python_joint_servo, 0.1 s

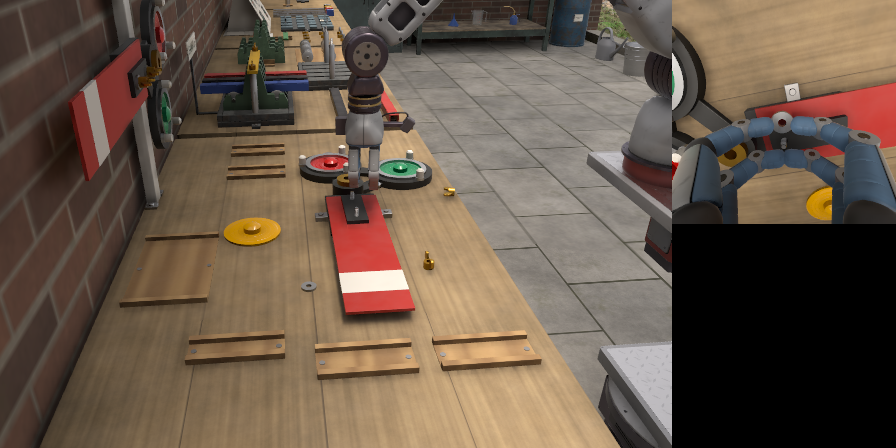R joints 1 41 95 0 44 -82, 879 -12 58, -1 1 -100, 16 99 0, 16, tips 18 -17 131, 18 15 131, -18 6 127, -18 -6 127. Torso joints 404. Base. Camera 1018 1017 522, -7 -88 -47, -100 9 -1
arm.servo_j([0.022, 0.723, 1.663, 0.007, 0.768, -1.434])
arm.gripper.move(0.016)
arm.move_thumb(0.018, -0.017, 0.131)
arm.move_index(0.018, 0.015, 0.131)
arm.move_middle(-0.018, 0.006, 0.127)
arm.move_ring(-0.018, -0.006, 0.127)
torso.move(0.404)
base.move(0.000, 0.000, 0.000)

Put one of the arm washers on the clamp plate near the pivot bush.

arm.servo_j([0.033, 0.802, 1.506, 0.006, 0.840, -1.442])
arm.gripper.move(0.001)
arm.move_thumb(0.018, -0.010, 0.128)
arm.move_index(0.018, 0.005, 0.126)
arm.move_middle(-0.018, 0.004, 0.127)
arm.move_ring(-0.018, -0.004, 0.127)
